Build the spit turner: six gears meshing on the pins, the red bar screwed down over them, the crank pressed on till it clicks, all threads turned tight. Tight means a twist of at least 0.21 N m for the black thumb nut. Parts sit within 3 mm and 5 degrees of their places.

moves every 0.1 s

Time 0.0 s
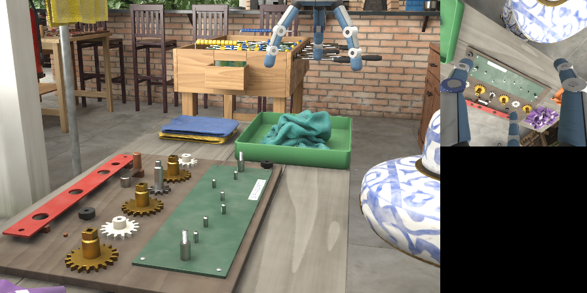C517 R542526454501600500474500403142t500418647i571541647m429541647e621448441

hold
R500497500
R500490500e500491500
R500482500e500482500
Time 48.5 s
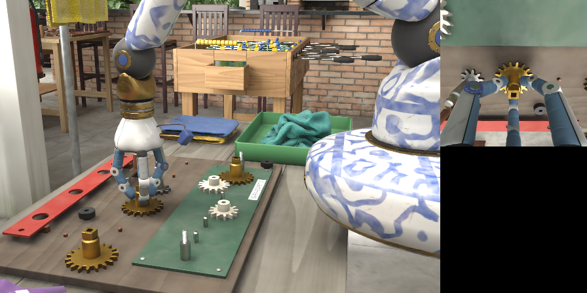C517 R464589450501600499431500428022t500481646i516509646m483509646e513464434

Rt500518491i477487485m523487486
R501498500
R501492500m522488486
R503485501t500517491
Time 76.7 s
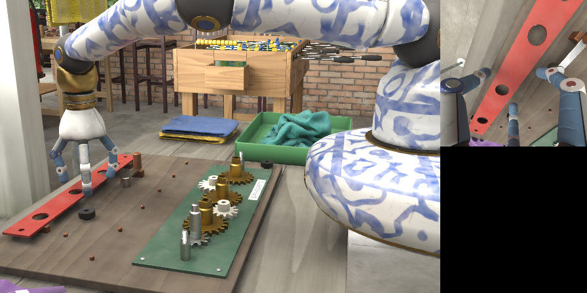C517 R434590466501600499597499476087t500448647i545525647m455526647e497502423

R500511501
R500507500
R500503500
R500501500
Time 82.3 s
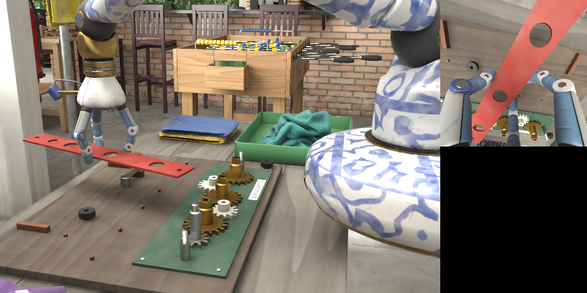C517 R445574467499600498547503588061t500459648i532519647m468518647e504480421

R517498496500466500500
R518497495500466500500e508485498
R519497494499465500500
R521498493499465499500
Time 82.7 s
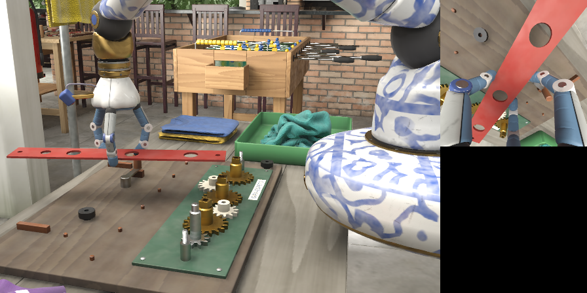C517 R452574465500600497497503600060t500459649i532519647m468518647e508473421

R523498493499465499500
R524498492499465499500
R526498491499465499500
R528498490499466499500
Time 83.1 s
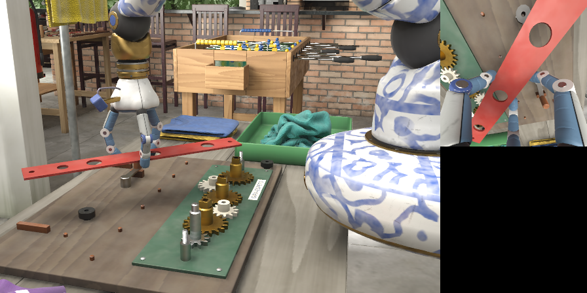C517 R462574462502600496448504585060t500459649i532519647m468518647e513464422

R530498488499466499500e516480500
R534498487499465499500e518479499
R537498486500466499500
R538498487500470499500
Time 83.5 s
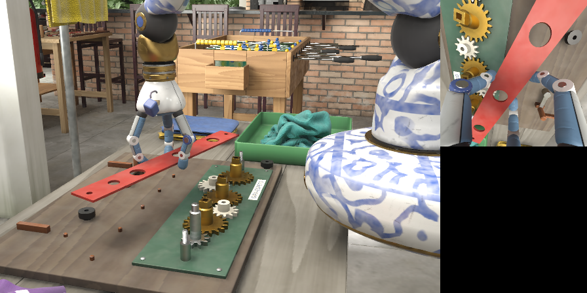C517 R477574457503600497413504549060t500459649i532519647m468518647e521455422

R538498487499476499500
R535498489499484499500
R530498491500491499500
R523498493500496499500
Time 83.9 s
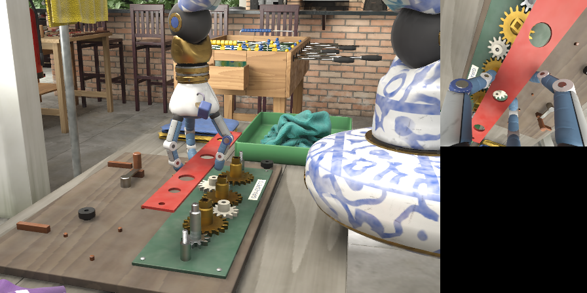C517 R491574452503600498403504524060t500459649i532518647m468518647e530447424

R518498495
R513498497
R508498498
hold
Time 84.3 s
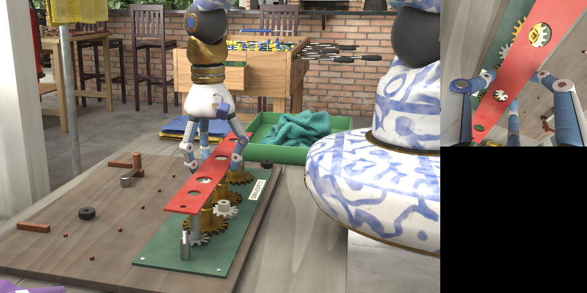C517 R497574451504600498403504523060t500459649i532518647m468518647e533445424

R501498500500500499500
hold
hold
hold
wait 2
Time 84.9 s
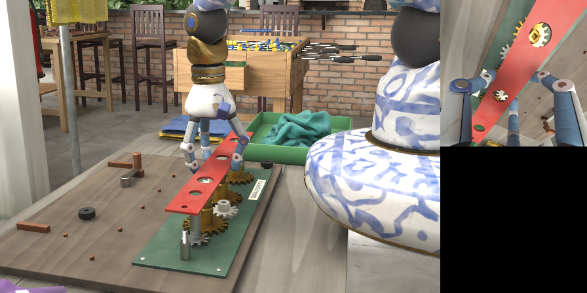C517 R497574451505600498403505523060t500459649i532518647m468518647e533445424

hold
R501499499
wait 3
R500499501
R500502501499500499500
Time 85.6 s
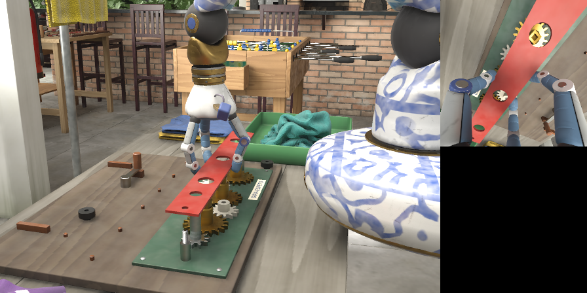C517 R498574451505600498403505523060t500459649i532518647m468518647e533445424

R500506500
R500508500498500499500
R500509500
R500509501499500499500
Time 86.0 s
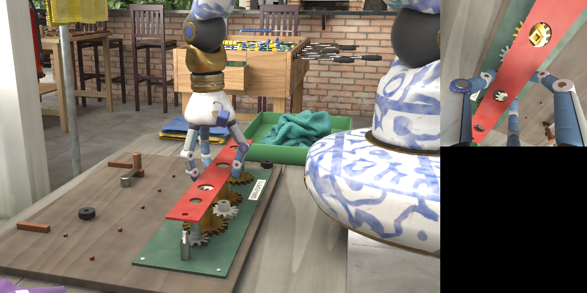C517 R498578450506600496403507523060t500459649i532518647m468518647e529447425

R500506501
R500502500
R500500500
hold
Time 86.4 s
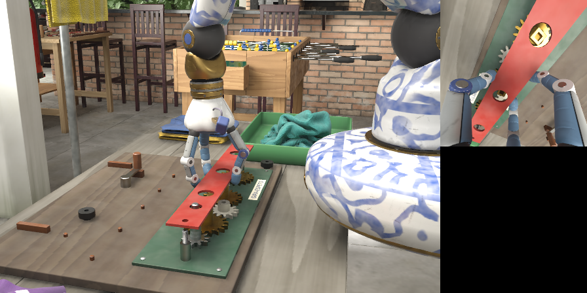C517 R498581451506600496403507523060t500459649i532518647m468518647e527449426

hold
hold
hold
R500500500
R500501500
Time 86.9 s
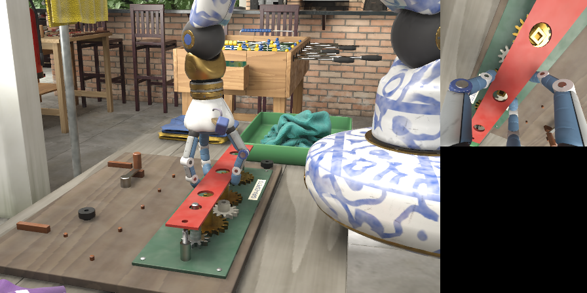C517 R497581451506600496403507523060t500459649i532518647m468518647e527449426

R501504500501500500500
R501506500
R500508500
R500508500
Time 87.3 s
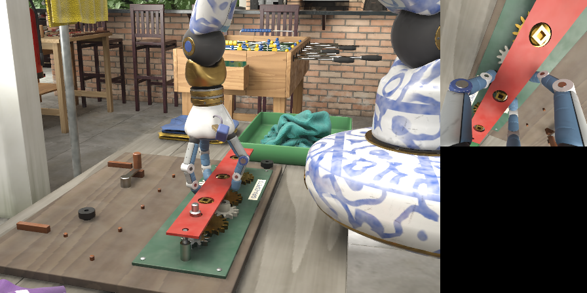C517 R498584451506600497403507523060t500459649i532518647m468518647e525451427

R500508500
R500507500
R501504500
R501502500
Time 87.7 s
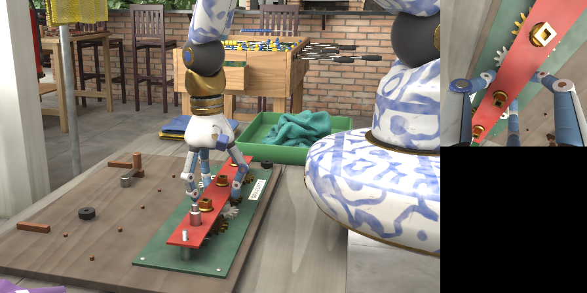C517 R497588451506600497403507523060t500459649i532518647m468518647e522453428

hold
R500499500
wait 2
R500500500t500506499i499500500m501500500
Rt500501500i500500501m501500500
Rt500499500i501500500m499500500
Rt500498500i502500500m498500500
Rt500498500i503500500m497500500
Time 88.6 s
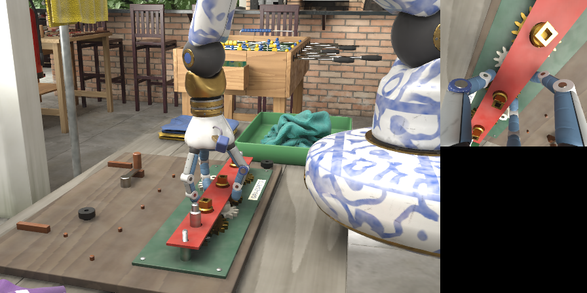C517 R497588451506600497403507523064t500456649i533520647m467519647e522453428

Rt500497500i503501500m497501500
Rt500494499i509504500m491504500
Rt500490498i512506499m488507499
hold
Rt500496499
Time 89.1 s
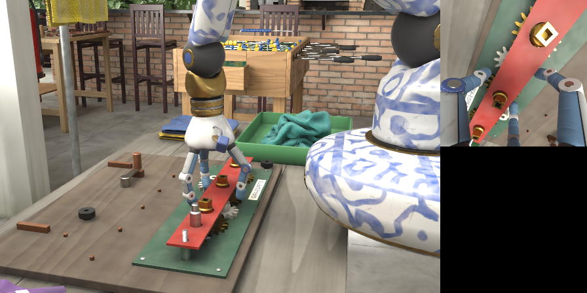C517 R498588451506600497403507523086t500447647i543525647m457525647e522453428

Rm497502500
Ri501501500
R499496500
R499491500e505496493
